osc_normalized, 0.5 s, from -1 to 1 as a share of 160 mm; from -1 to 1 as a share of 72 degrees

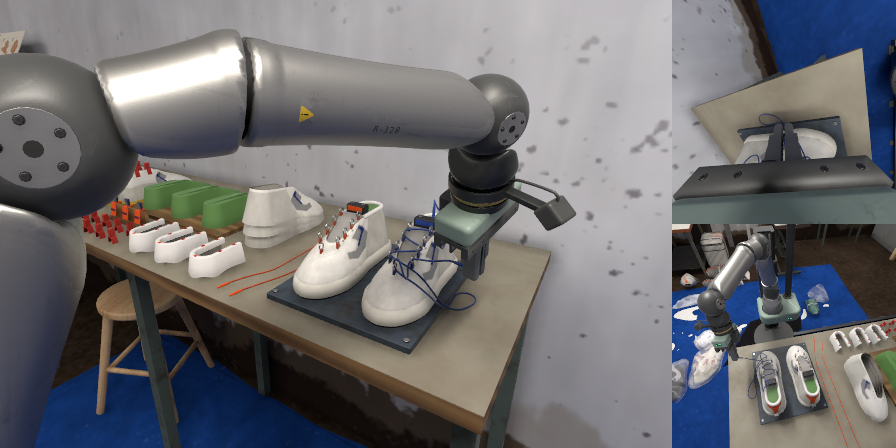R 574 -232 124, 37 5 -93, -90 26 -35, 3. Base. Camera 69 -349 374, 77 52 -36, 56 -83 0

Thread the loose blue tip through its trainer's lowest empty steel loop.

[-0.172, -0.452, 0.065, -0.068, 0.102, -0.238, 0.99, 0.000, 0.000, 0.000]
